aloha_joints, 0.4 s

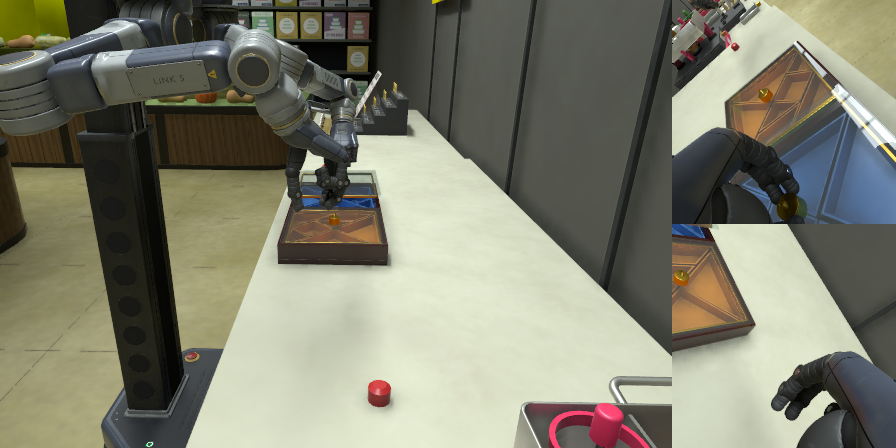R joints 101 76 -86 104 95 -70 -35, 372 -397 198, -7 -5 -100, 82 57 -9, 36, tips 15 21 124, 24 72 125, 6 72 125, -10 40 66, -22 39 60. L joints -44 76 111 98 -52 -106 -148, 398 123 98, 0 -5 -100, -2 100 -5, 16, tips 15 -33 124, 23 -64 125, 5 -64 125, -10 -42 56, -22 -41 51. Torso joints 631. Base. Camera 426 -1132 445, -2 93 -36, 100 3 1
[-0.770, 1.329, 1.932, 1.706, -0.906, -1.854, -2.589, 0.17, 0.015, -0.033, 0.124, 0.023, -0.064, 0.125, 0.005, -0.064, 0.125, -0.010, -0.042, 0.056, -0.022, -0.041, 0.051, 1.765, 1.318, -1.509, 1.822, 1.649, -1.221, -0.610, 0.37, 0.015, 0.021, 0.124, 0.024, 0.072, 0.125, 0.006, 0.072, 0.125, -0.010, 0.040, 0.066, -0.022, 0.039, 0.060, 0.631, 0.000, 0.000, 0.000]

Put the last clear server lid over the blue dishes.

[-0.775, 1.315, 1.945, 1.694, -0.891, -1.844, -2.594, 0.01, 0.017, -0.053, 0.117, 0.022, -0.053, 0.122, 0.005, -0.055, 0.121, -0.011, -0.042, 0.056, -0.021, -0.041, 0.051, 1.767, 1.317, -1.509, 1.821, 1.650, -1.221, -0.612, 0.38, 0.015, 0.021, 0.124, 0.024, 0.072, 0.125, 0.006, 0.072, 0.125, -0.010, 0.040, 0.065, -0.022, 0.039, 0.060, 0.631, 0.000, 0.000, 0.000]
